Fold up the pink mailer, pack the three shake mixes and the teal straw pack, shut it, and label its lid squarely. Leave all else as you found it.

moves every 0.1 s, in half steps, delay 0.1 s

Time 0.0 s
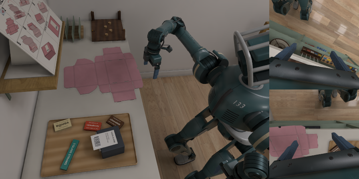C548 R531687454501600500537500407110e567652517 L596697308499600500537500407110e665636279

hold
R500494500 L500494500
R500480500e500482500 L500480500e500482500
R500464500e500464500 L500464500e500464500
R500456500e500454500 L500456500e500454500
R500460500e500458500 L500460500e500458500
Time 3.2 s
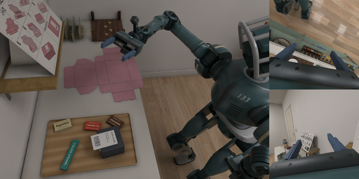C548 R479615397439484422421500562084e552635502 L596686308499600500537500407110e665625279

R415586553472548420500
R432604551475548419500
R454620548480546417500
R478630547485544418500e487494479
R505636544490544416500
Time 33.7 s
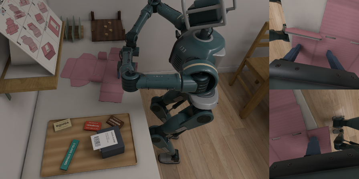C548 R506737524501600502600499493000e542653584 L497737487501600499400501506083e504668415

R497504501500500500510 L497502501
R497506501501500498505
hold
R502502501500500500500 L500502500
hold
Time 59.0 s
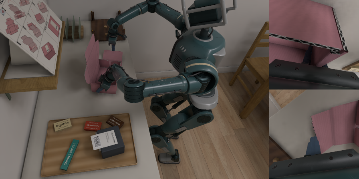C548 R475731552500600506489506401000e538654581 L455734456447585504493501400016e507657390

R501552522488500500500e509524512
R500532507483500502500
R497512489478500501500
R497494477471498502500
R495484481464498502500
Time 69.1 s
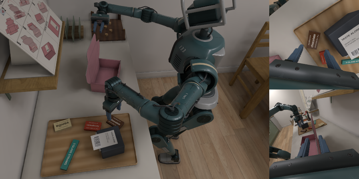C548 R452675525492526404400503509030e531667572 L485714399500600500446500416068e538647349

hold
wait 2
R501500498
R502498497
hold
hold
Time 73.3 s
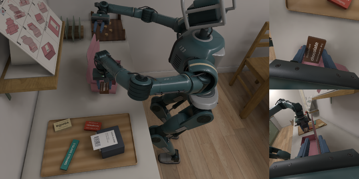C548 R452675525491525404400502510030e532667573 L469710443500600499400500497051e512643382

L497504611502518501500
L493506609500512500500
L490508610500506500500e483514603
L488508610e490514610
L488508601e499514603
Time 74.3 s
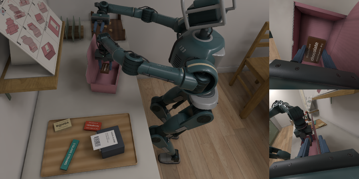C548 R452675525491525404400502510030e532667573 L465713484500600500400500509051e505648422

L499538502
L501574505
L502594508
L500592507
L501570505e500536516
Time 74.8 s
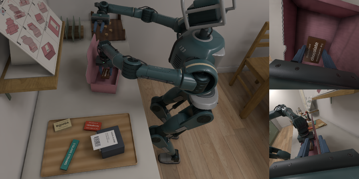C548 R452675525491525404400502510030e532667573 L465728485500600500400500509051e504655423

L501544503500502500513e501518510
L500522500
hold
hold
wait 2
L500454500
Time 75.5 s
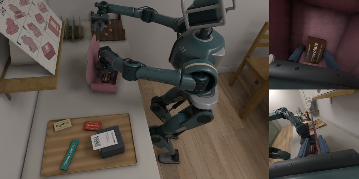C548 R452675525491525404400502510030e532667573 L465736485500600500400500510064e504661426

L498408499
L497384494
L501396482500498500500e503440474
L505428447e503446442
L511462412e503462410
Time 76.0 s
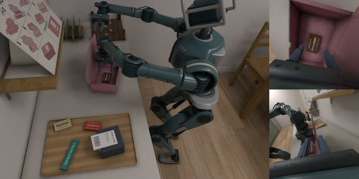C548 R452675525491525404400502510030e532667573 L465716484500600500400500509064e504650421

L512486390500498500500e507478391
L512494387500494500504e514486391
L509500388500486500500e520490396
L504498387500478500500e526492402
L501500385500470500500e532494408
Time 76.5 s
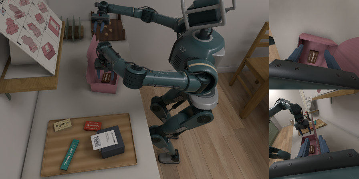C548 R452675525491525404400502510030e532667573 L468710457499600500400499504068e507643395

L498500386500462500500
L494500386502454501500
L491502387502448501500
L484504392502438501500e540500438
L479504400502430501500
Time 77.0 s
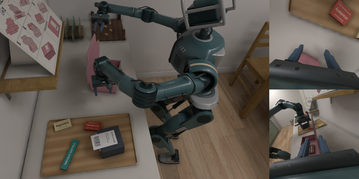C548 R452675525491525404400502510030e532667573 L468711427498600502405499468068e517644372

L473506411502424504500
L470508419502424504500
L468508427502424504500
L469508429502424504500e512500486
L470508432502424504500
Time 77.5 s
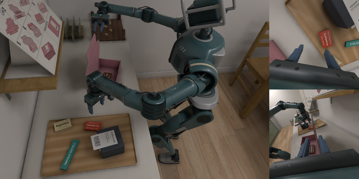C548 R452675525491525404400502510030e532667573 L461712405495600502446499416068e524646362

L472506436502430504500
L482506460502456501500
L493502484
hold
hold
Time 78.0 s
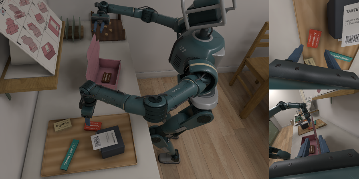C548 R452675525491525404400502510030e532667573 L456714392493600501491501400068e525646360

L507546504499498502500
L512590507500494500500
L513606505e488536505
L504582505500498500497e488526509
L501548503e491514508
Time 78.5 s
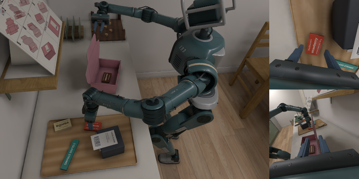C548 R452675525491525404400502510030e532667573 L457730393494600500493500400068e523653361

L500520500
L500506500502502501497
L500504500
L500502500500500500497
hold
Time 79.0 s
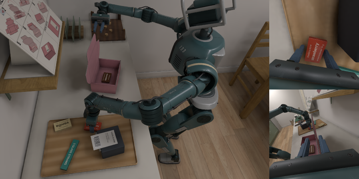C548 R452675525491525404400502510030e532667573 L457735393493600501493500400062e523654361

L500500500500500500497
hold
L500500500500500500497
hold
L500500500500500500497
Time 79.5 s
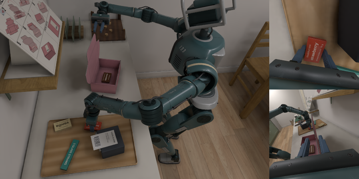C548 R452675525491525404400502510030e532667573 L457735393493600501493500400053e523654362

hold
L500492500500500500497
L498454499
L498412499
L499390502500502500500
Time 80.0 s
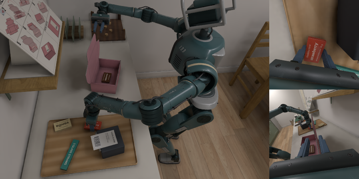C548 R452675525491525404400503510030e532667573 L457729393493600501493500400051e524651360

L504396509498508499500e514458496
L511430529498534499500e505468503
L520466553498560499500e499484506
L526492563501572498500e493496508
L525496565501574498500
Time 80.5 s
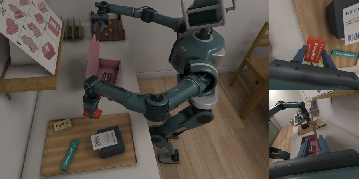C548 R452675525491525404400502510030e532667573 L460711399493600502470500405051e526645360

L526498568501576498500
L525500574500576500500
L522500582500574500500e476496530
L521498593500574500500e469492542
L516500601501568498500e462494554
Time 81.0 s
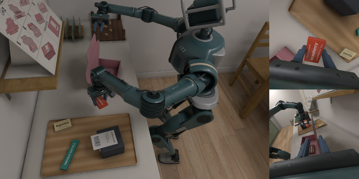C548 R452675525491525404400502510030e532667573 L467710420496600506413500451051e520644367

L512502608501560498500
L507502612500550500500
L505502613500544500500
L500502613500534500500e461504588
L498504612500526500500e467502594
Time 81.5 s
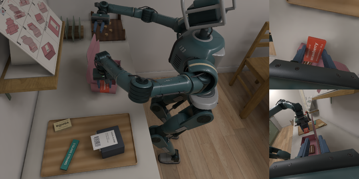C548 R452675525491525404400502510030e532667573 L469710446500600507400500494051e511644382

L494506612502518501500e472506597
L489508611502510501500e478510603
L485508611
L487508603
L491504564
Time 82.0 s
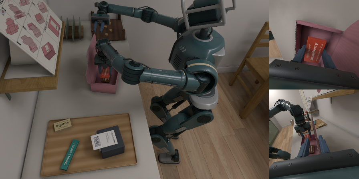C548 R452675525491525404400502510030e532667573 L466712478501600507400500509051e504648414

L496502523
hold
hold
hold
hold
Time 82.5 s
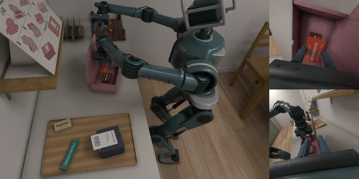C548 R452675525491525404400502510030e532667573 L465713483501600507400500509051e504649417

L501532503
L500566507
L502584508e496542516
L500578507e499536513
L502558504e500528509
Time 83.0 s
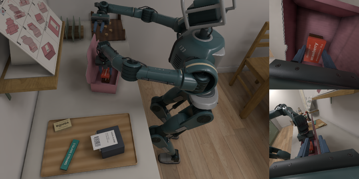C548 R452675525491525404400502510030e532667573 L465726485501600507400500509051e504655419

L502538501500502500513e500522504
L500516500e500506504
Le499504502
hold
hold
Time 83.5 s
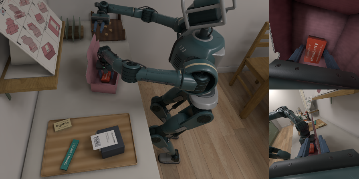C548 R452675525491525404400502510030e532667573 L465733485501600507400500509064e504659421

hold
hold
hold
L498456499
L498414499e502454488
L500396488e503440483
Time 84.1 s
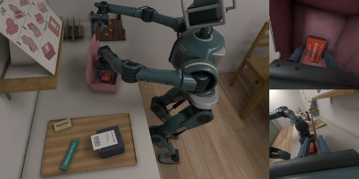C548 R452675525491525404400503510030e532667573 L465727485500600507400500509064e504655419

L502410471e504446468
L505440438e504460436
L512474410500498500500e506478409
L512494394500496500500e513486397
L511498396500492500504e520488401
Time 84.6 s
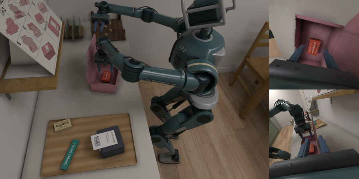C548 R452675525491525404400502510030e532667573 L467711473500600507400499509064e505646407

L507498396502482501500e526490402
L505500395504472505500e534492400
L501500393505462507500e540496401
L498500395507456508500e546498407
L491498396506448510500e552498412
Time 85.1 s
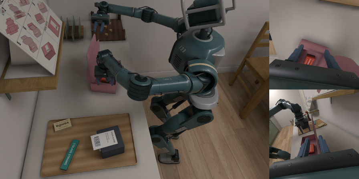C548 R452675525491525404400503510030e532667573 L469711446495599510401496489068e512644380

L485500397507444511500e554502422
L469500404509438512500
L451504412509434512500
R500500500 L432504429508432514500
L422506439510432515500
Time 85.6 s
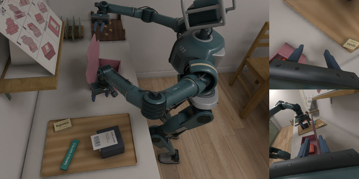C548 R452675525491525404400502510030e532667573 L461711418478597510425489435068e525646361

L416506450510432515500e489502512
L412506452510432515500
L410506456510432515500
L411506454510432515500
L411506454510432515500
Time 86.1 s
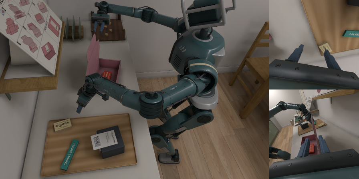C548 R452675525491525404400502510030e532667573 L441712406464593500473490404068e521647365

L410504456510432515500e461510556
L410506456508432514500
L415504459508436514500
L448504475506460510500
L482500492501484505500
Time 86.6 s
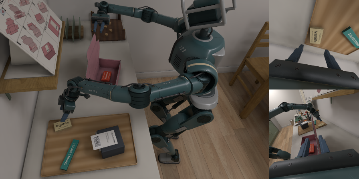C548 R452675525491525404401502510030e532667573 L416714392458589482538499408068e510653383

L497498501
hold
hold
L507544504500500500500
L515584506500496500500
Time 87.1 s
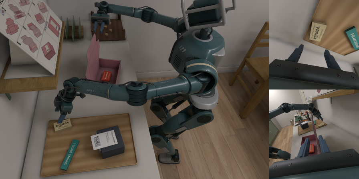C548 R452675525491525404400502510030e532667573 L415714392457588481541500409068e509654383

L513600505e493542508
L504580505500500500497e494532515
L502548501e497520510
L500520500500500500497e501514503
L501510498e499506502
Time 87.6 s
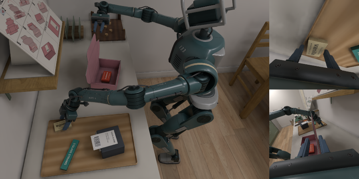C548 R452675525491525404400502510030e532667573 L417733393457588480542500409065e508661385

L501510498501500498497
hold
L502510497498500499497
hold
L502510497498500496497
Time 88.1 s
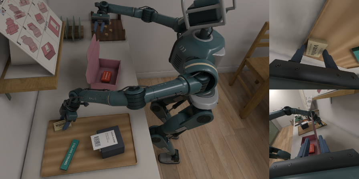C548 R452675525491525404400502510030e532667573 L417733393456588481542501409057e509661384

hold
L501508498499500497497
hold
hold
L503508499497498498497
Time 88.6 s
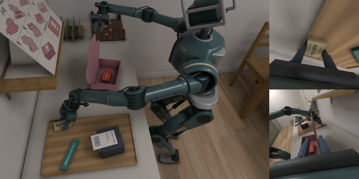C548 R452675525491525404400502510030e532667573 L417733393457588481542501409053e509662384

hold
hold
hold
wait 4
L500466500
L500422500
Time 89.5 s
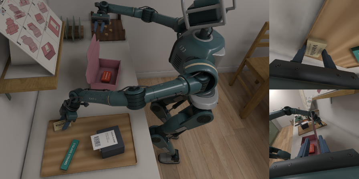C548 R452675525491525404400502510030e532667573 L417733393457588480542500409051e509661384

L500390500500500500500
L510396503500506500500
L536430518498530499500e534448448
L567468536498556499500
L585492544501568498500
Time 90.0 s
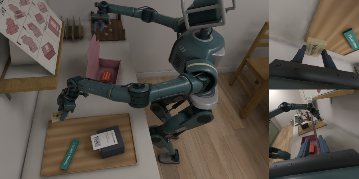C548 R452675525491525404400503510030e532667573 L422711396455588486529499404051e516648372

L587496545501570498500
L586498547501572498500
L588498548501572498500
L586500547501572498500e547506453
L586500547501572498500e539506465
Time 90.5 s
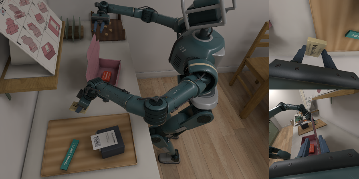C548 R452675525491525404400502510030e532667573 L445710408456588516466500406051e530649355

L583500552501572498500e528510475
L578500556500572500500e519510483
L569502569500572500500
L556502583499570497500
L537502597499568497500
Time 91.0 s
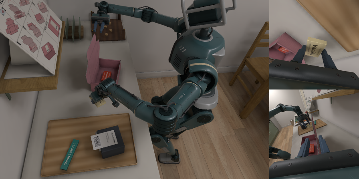C548 R452675525491525404400502510030e532667573 L463710421471588538419499441051e534651352

L519502603501562498500
L510504607500556500500e436498567
L505504609500552500500
L500502606500542500500
L495504605500532500500
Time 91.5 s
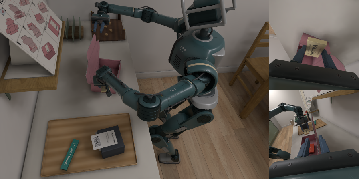C548 R452675525491525404400502510030e532667573 L469710448496589546400500492051e519651367

L492506606502520501500e452506588
L490508607502510501500e461500588
L486508605
L487506596500500500500
L491504560
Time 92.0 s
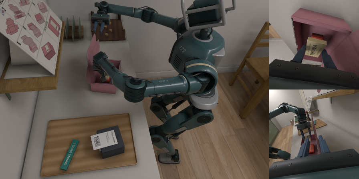C548 R452675525491525404400502510030e532668573 L466712476505588547400500509051e507653391

L496502523
hold
hold
hold
hold
